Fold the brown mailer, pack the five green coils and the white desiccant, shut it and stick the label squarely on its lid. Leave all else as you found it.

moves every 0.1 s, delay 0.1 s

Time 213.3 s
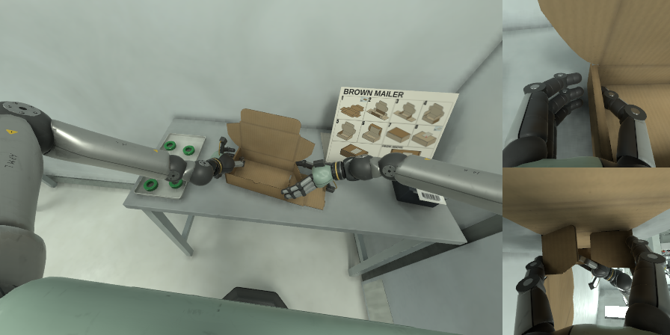C551 R535641352418553522473499404126t500427646i523567649m500580643r477579644e630566277 L484644380537553576590499456019t500525646i523484642m500488643r477489643e396556316

L498506499504501498500
L498506500505501498500e506506503
L497507500e510503506
Le507505504
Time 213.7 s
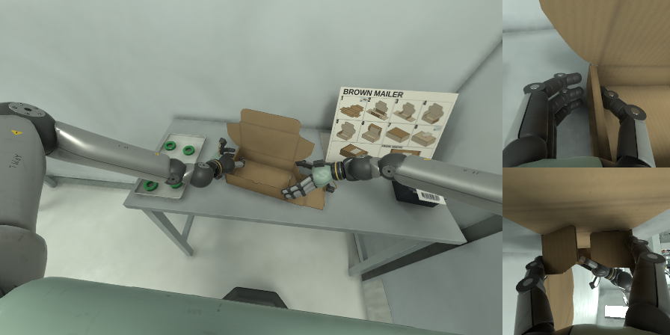C551 R535642353418553522473499404126t500427646i523567649m500580643r477579644e630566277 L485644380538551577590498457019t500525646i523484642m500488643r477489643e397556317

hold
L497507500505501499500
hold
Ri500494502
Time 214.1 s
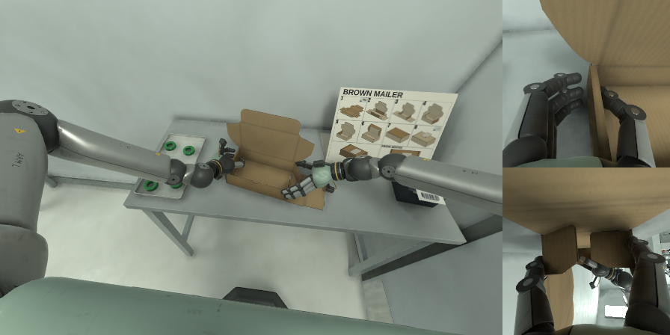C551 R535642353418553522473499404126t500427646i523567649m500580643r477579644e630566277 L485645380538551577590499457019t500525646i523484642m500488643r477489643e397556317

hold
L497508500
Le506508503
L496509500505502499500
Le507509504
L496510500
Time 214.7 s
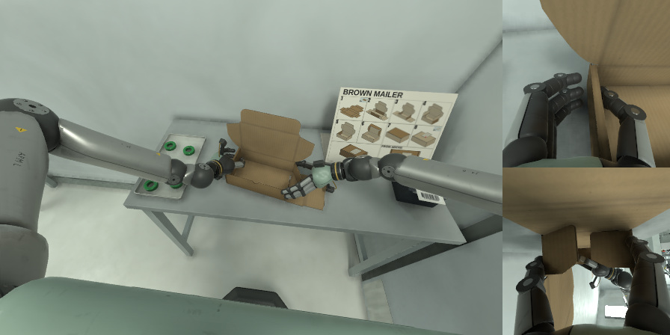C551 R535642353418553522473499404126t500427646i523567649m500580643r477579644e630566277 L484645380538551578590498457019t500525646i523484642m500488643r477489643e398555318

hold
Ri500495501r500479507
hold
Lt500492500
hold
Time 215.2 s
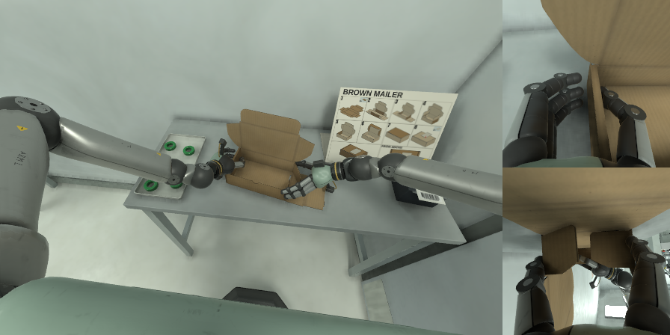C551 R535642353418553522473499404126t500427646i523567649m500580643r477579644e630566277 L484645380538551578590498457019t500525646i523484642m500488643r477489643e399555318

hold
hold
hold
hold
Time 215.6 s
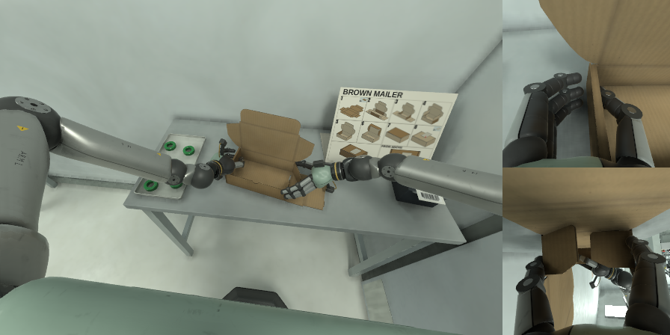C551 R535642353418553522473499404126t500427646i523567649m500580643r477579644e630566277 L485645380538551578590498457014t500520647i523484642m500488643r477489643e399555318

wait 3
L495508501505502499500
hold
hold
L496505501503502499500
Ri500496501m500495502r500478507 L497502501502502499500
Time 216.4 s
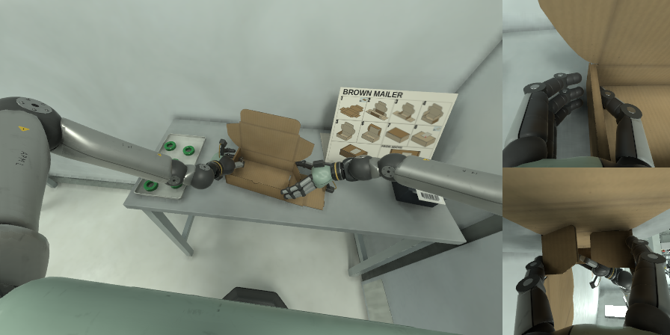C551 R535642352418553522473499404126t500427646i523567649m500580643r477579644e630566277 L485645380537551577590499457014t500520647i523484642m500488643r477489643e399554318

L497499502502502499500
L497496502501503499500
L497495502501505500500
L497495502501506501500
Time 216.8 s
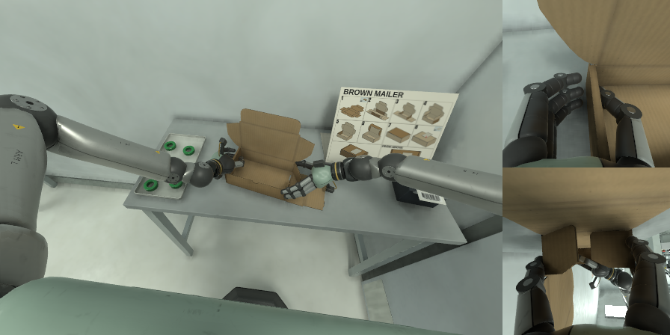C551 R535642352418553522473499404126t500427646i523567649m500580643r477579644e630566276 L485644380540552576589499454014t500520647i523484642m500488643r477489643e398553317

L497496503500507501500
L498498503500507500500e493501496
L498500502
L498502501501502500500e495510497
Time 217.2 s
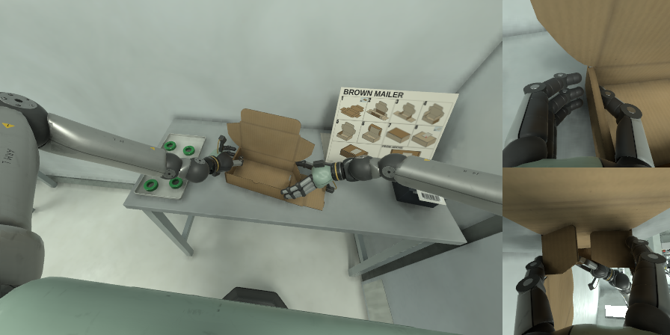C551 R535642352418553523473499404126t500427646i523567649m500580643r477579644e630566276 L485643381545553572585499448014t500521647i523484642m500488643r477489643e396552316

L498502501
L498503500
L498504501
L498505501
Ri500498501r500477507
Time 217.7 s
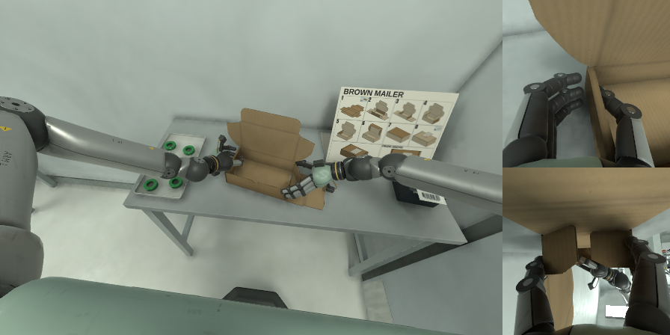C551 R535641352418553523473499404126t500427646i523567649m500580643r477578644e630566277 L485643381545553572585499447014t500520647i523484642m500488643r477489643e395553315

hold
hold
L498504501503500499500
hold
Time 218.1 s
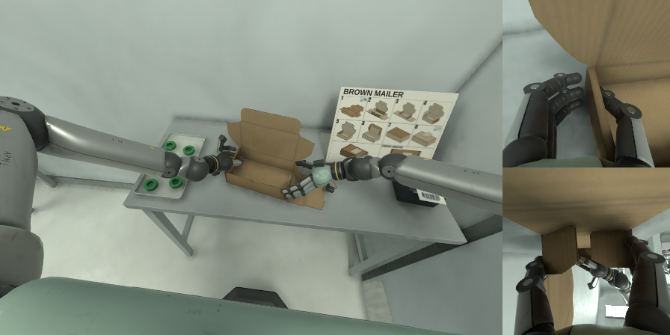C551 R535641353418553523473499404126t500427646i523567649m500580643r477578644e630566277 L485644381545553571585499447014t500520647i523484642m500488643r477489643e395553315

L498506501
L498507501504500500500e506505503
L497508501e507505504
Le506508504
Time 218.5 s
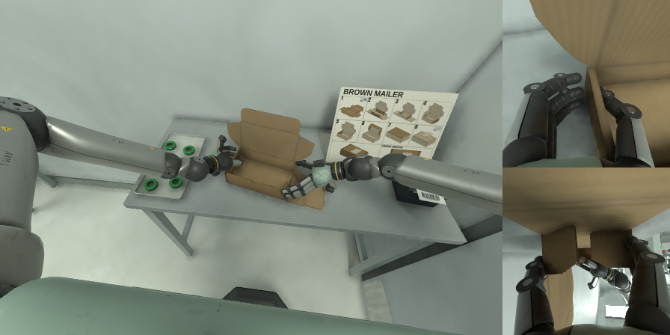C551 R535642353418553523473499404126t500427646i523567649m500580643r477578644e630566277 L485644381545553572585499447014t500520647i523484642m500488643r477489643e396553316

hold
hold
L498508501505501499500
hold
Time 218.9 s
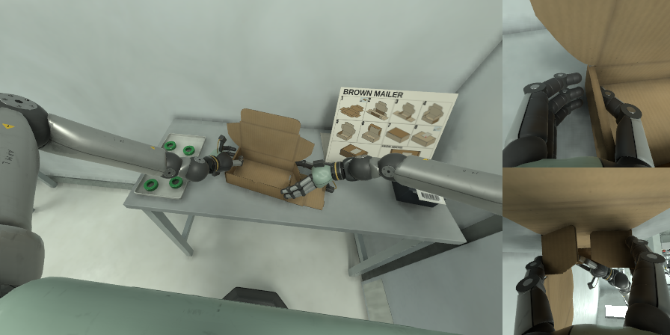C551 R535641353418553523473499404126t500427645i523567649m500580643r477578644e630566277 L485644381546553571585498447014t500520647i523484642m500488643r477489643e396552316

L498509501e506509503
L498510502506500500500e509510505
L498511502e509511505
L498512501506500499500e507515504
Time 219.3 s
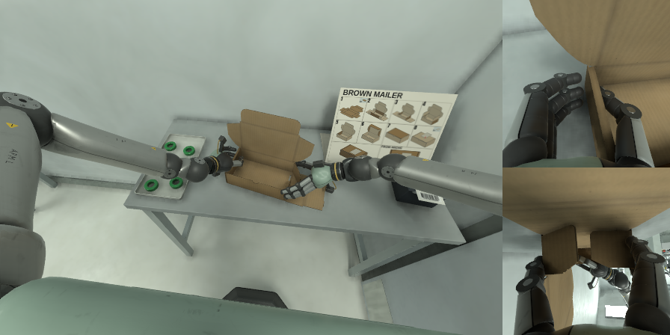C551 R535642353418553523473499404126t500427645i523567649m500580643r477578644e630566278 L485644382546553571585498447014t500520647i523484642m500488643r477489643e398551318

hold
hold
L498511502
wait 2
Rt500517505i500499500r500476507 L497510502
hold
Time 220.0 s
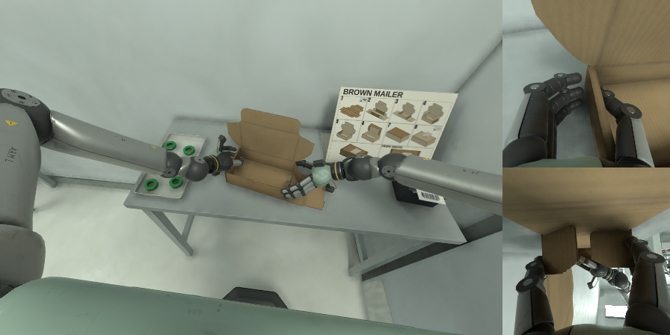C551 R535641353418553523473499404126t500427645i523567649m500580643r477578644e630566278 L485644382546553571585497447014t500520647i523484642m500488643r477489643e398551318

L496509502506500500500
hold
hold
L496509502
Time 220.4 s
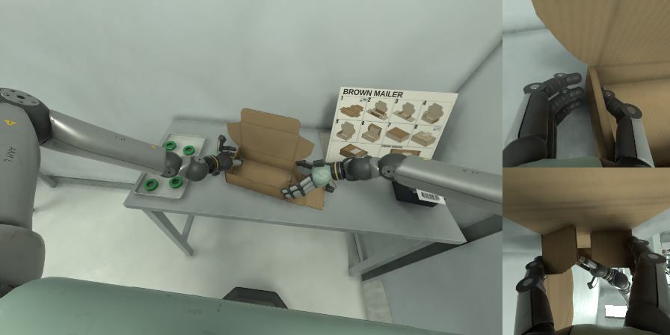C551 R535641353418553523473499404126t500427645i523567648m500579643r477578644e630566277 L485644382545553571585498448014t500521647i523484642m500488643r477489643e398551317

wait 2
Lt500484497
Lt500483496
Lt500483496
Lt500480493
Lt500478491
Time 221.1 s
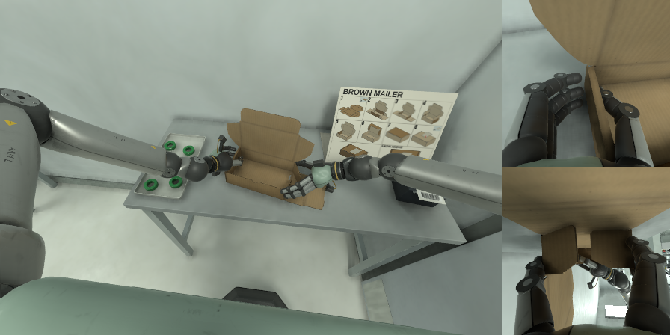C551 R535641353418553523473499404126t500427645i523567648m500579643r477578644e630566277 L485644381546553571585497447011t500518647i523484642m500488643r477489643e397551317

Lt500477489
L494509503506499500500t500476488
Lt500476488
Lt500476487
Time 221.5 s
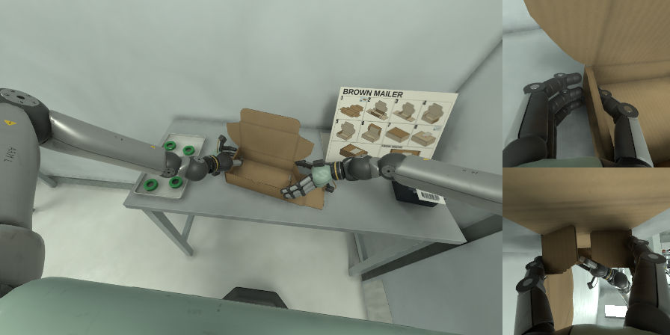C551 R535641353418553522473499404126t500427645i523567648m500579643r477578644e630566277 L486644381548553570584497445008t500515646i523484642m500488643r477489643e397550317

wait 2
Lt500486491
Lt500490492
L492508503t500493493
Lt500494494
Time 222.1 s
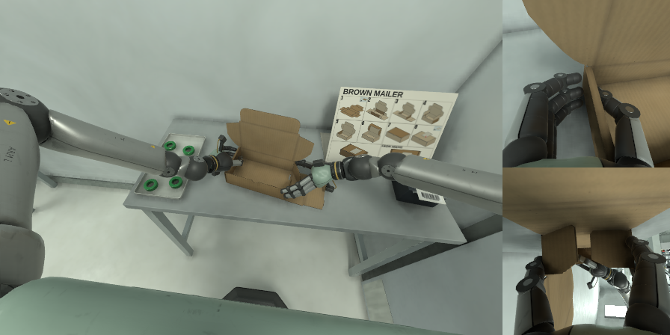C551 R535641353418553522473499404126t500427645i523567648m500579643r477578644e629566277 L485644381547554570584497446011t500517645i523484642m500488643r477489643e397550317

Lt500493496
Lt500492497
Lt500490499
Lt500489500
Lt500490501
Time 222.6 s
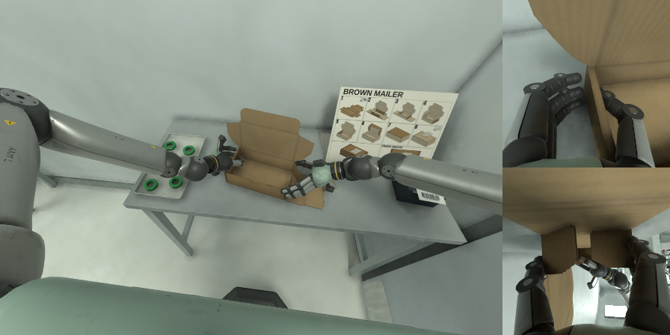C551 R535641353418553522473499404126t500427645i523567648m500579643r477578644e630566277 L485644381546553571585498447013t500519645i523484642m500488643r477489643e397551317

Lt500490501
Lt500489499
Rt500518505i500501500 Lt500488497
Rt500495498i500500501m500501500r500500501 Lt500488494
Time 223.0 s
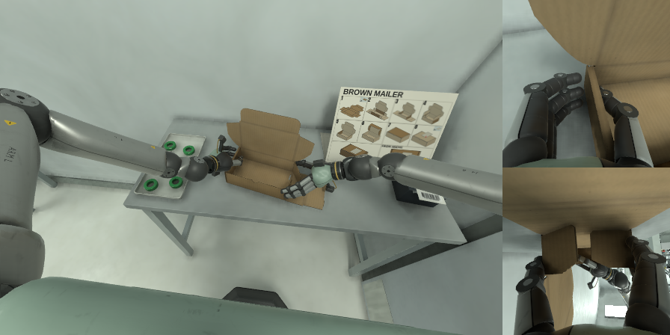C551 R535641353418553522473499404126t500427645i523567648m500579643r477578644e630566277 L485644381546553571585498447011t500518648i523484642m500488643r477489643e397551317

Ri500499500m500501500r500500501 Lt500492494
Rt500496499i500499500m500499500r500499500 Lt500497495
Rt500500501m500499500 Lt500499495
Rt500505503 Lt500498495
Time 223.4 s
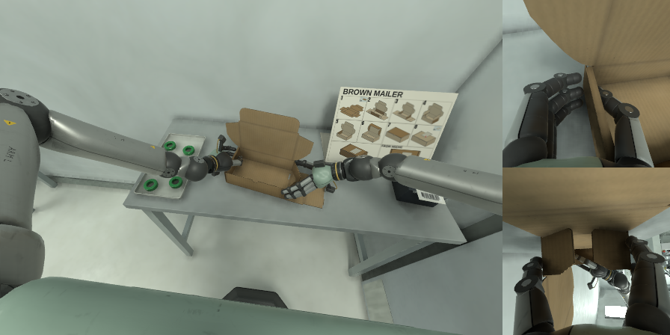C551 R535642352418553523473500404126t500421643i523566649m500579643r477578645e630566277 L485644381546553571585498447011t500518646i523484642m500488643r477489643e397550317

Rt500509505i500501500
Rt500510504 Lt500495498
Rt500508503 Lt500493501
Lt500492503
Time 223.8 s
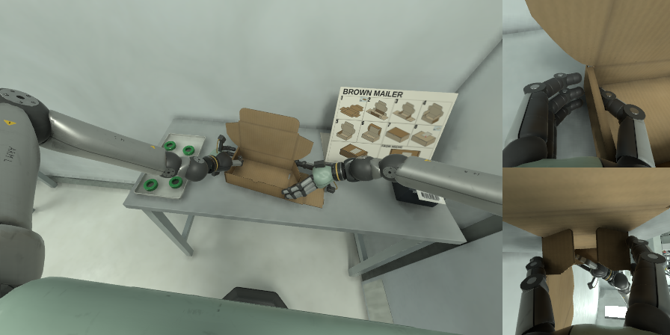C551 R536642353418553524472500404126t500423645i523568649m500579643r477578644e630566277 L484644382546553571585498447013t500519643i523484642m500488643r477489643e397550317

Rt500505502r500497501
Lt500492502
Rr500498501
Lt500492499
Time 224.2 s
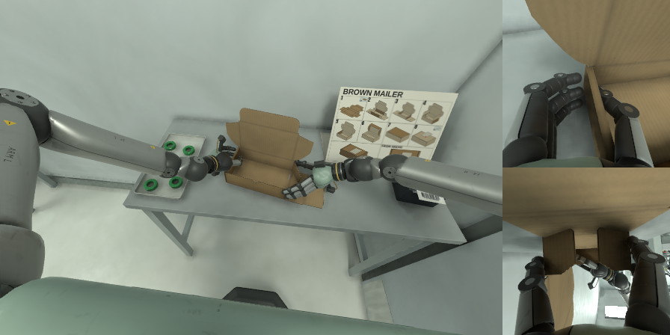C551 R536642353418553523473500404126t500423645i523568649m500579643r477578644e630566277 L485644381546553571585498447011t500517648i523484642m500488643r477489643e397551317

Lt500493496
L496511503507500499500t500499496
L496513503t500505497e510515506
L496516503508500499500t500507497e514516508
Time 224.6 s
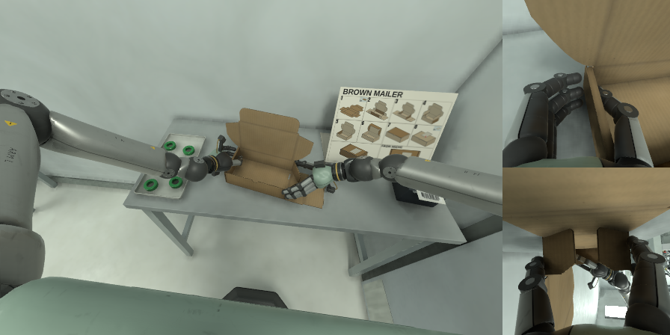C551 R536642353418553524473500404126t500423645i523568649m500579643r477579644e630566277 L485644382546553571585497447013t500519647i523484642m500488643r477489643e398550318

L497518503509500499500t500505497e515519508
L497520503t500500496e513522507
L497522502508501501500t500496499e511523505
Lt500494501i500500502m500500502r500500502
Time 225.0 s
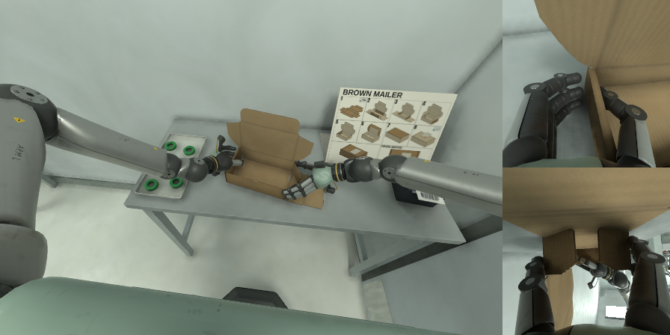C551 R536642353419553524472500404126t500423645i523568649m500579643r477579644e630567277 L485644383547550572585496448015t500521644i523484642m500488643r477489643e400550320

L496522501508501502500t500492503
Lt500493503
Lt500493502
L495520500507500503500t500490500
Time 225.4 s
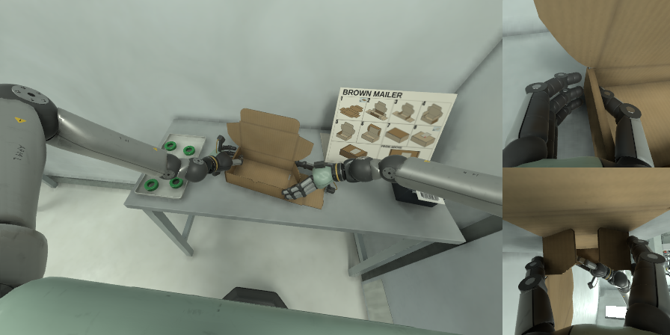C551 R536642353418553524472500404126t500423645i523568649m500579643r477579644e630567277 L485644383548550572585495447012t500518648i523484644m500488645r477489645e400550320

L495517500506500504500t500488498
L495513500505500503500t500487495
L495510500505499502500t500490495e498517499
L495508500t500496496
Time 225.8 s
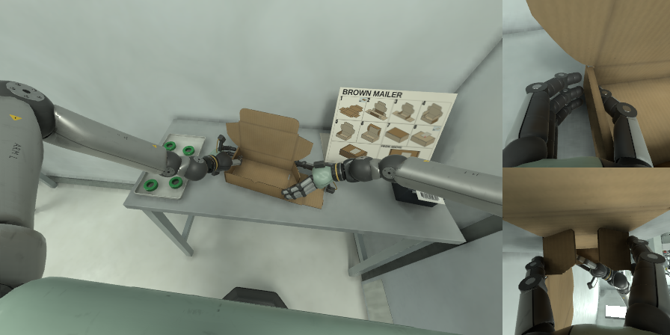C551 R535642353418553523473500404126t500424645i523568649m500579643r477579644e629566277 L485644382547553570584497446010t500516648i523484644m500488645r477489645e399549318

Lt500500496
Lt500502496
Lt500500496
Rt500498499i500509497 Lt500495495
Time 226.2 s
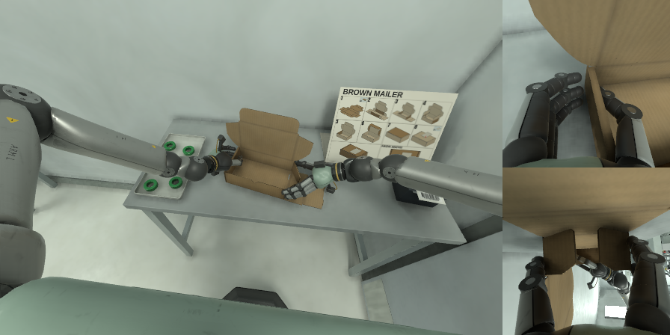C551 R535642352418553523473500404126t500424645i523568649m500579643r477579644e630566277 L484644382545553571585498447015t500521645i523484644m500488645r477489645e398549318

Rt500497498r500499501 Lt500490496
Rt500496497i500508497 Lt500485497
Rt500498497 Lt500487498
Rt500501499
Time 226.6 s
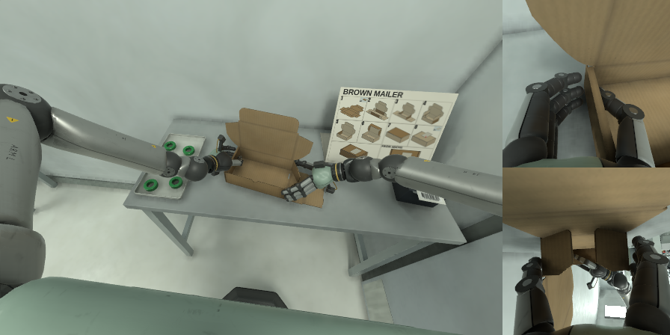C551 R535642352418553523473500404126t500419642i523576646m500579643r477578645e630566277 L484644382546553571585498447011t500517644i523484644m500488645r477489645e399549318

Rt500505501 Lt500490498
Rt500509505
Rt500509505
hold
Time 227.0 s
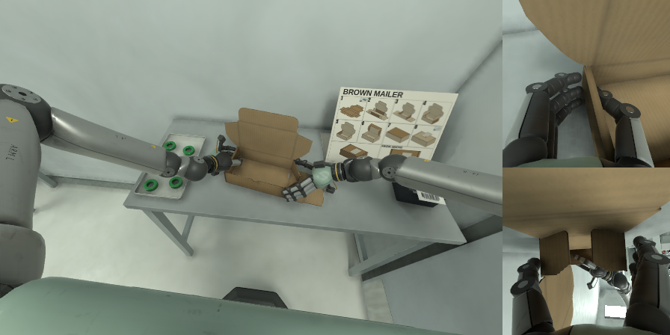C551 R535642352418553523473500404126t500419642i523577645m500579643r477578645e630566277 L484644382546553571585498447009t500515645i523484644m500488645r477489645e398549318

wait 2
Lm500505501
hold
Lm500504501
Lm500502501
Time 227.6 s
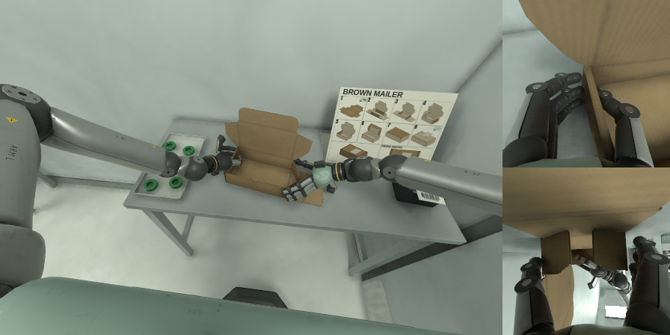C551 R536642353418553523472500404126t500421643i523577645m500579643r477578645e630566277 L484644382546553571585498447006t500515645i523484644m500491647r477489645e398549318

Lm500503501
Lm500504501
hold
Lm500505499
Lm500505497
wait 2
R495500499
R493501500
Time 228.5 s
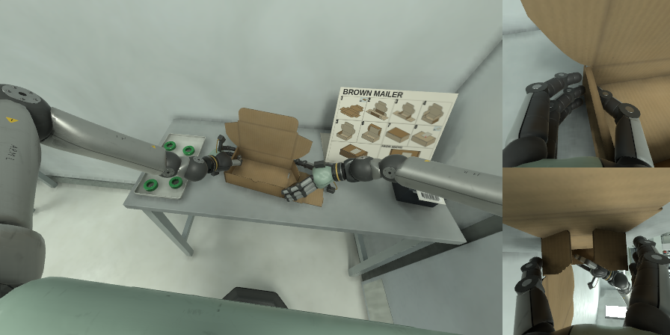C551 R535642353418553524472500404126t500421643i523577645m500579643r477578645e630566277 L484644382546553571585498447006t500516645i523484644m500492647r477489645e398549318

R492501500
R492501500
L498506500505500500500
L498504499504500500500e499512500
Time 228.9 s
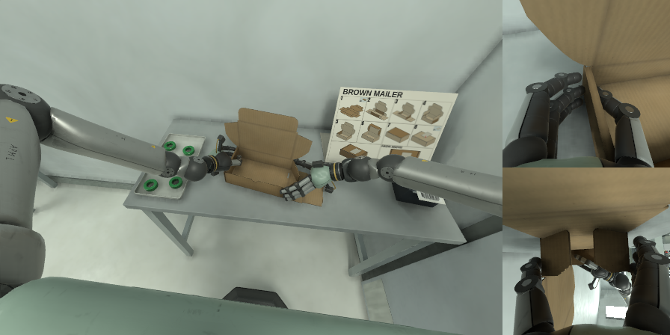C551 R534643353419553524472500404126t500421643i523577645m500579643r477578645e629567277 L484644382546554571585498447006t500515645i523484644m500492647r477489645e398549318

L499501499503500500500e495512497
L500499499502500500500e495510497
Rr500499500 L501496499502500500500
L501495498501499500500m500502499
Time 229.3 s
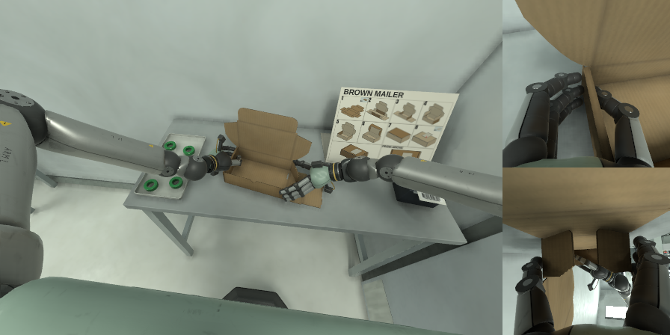C551 R534643353418553523472500404126t500423644i523577645m500579643r477579644e630567277 L484644381545555570584499446006t500514645i523484644m500490648r477489645e396551316

Rr500498501 L501495499m500504498
Rt500503501 L501497499501500500500m500507497
R499500499 Lm500511496
Lm500513495
hold
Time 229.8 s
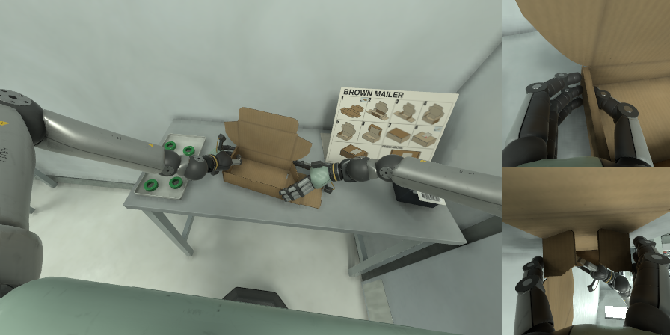C551 R534643352418553523473500404126t500424644i523577645m500579643r477580644e629567277 L484643381545555571585499447006t500512645i523484644m500489647r477489645e396550315

hold
R498500501
R498500503
hold
R499499501
